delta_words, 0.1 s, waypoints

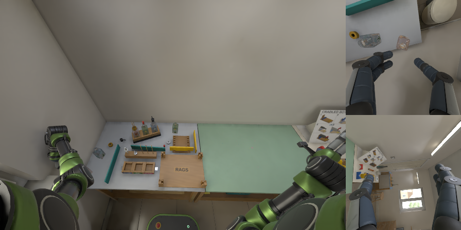R 634 461 263, 81 -4 59, -3 -100 -2, 126, tips 0 -75 146, 12 74 147, -12 74 147. L -640 813 331, 0 100 0, -37 0 -93, 45, tips 0 32 145, 12 -30 146, -12 -30 146. Base. Camera 1040, 0 75 66, 100 0 0

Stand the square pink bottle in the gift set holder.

R down 42 tipaway 0i500500500m500500500 L down 43 tipaway 0 close 1t500500501i500500500m500500500 B500500500
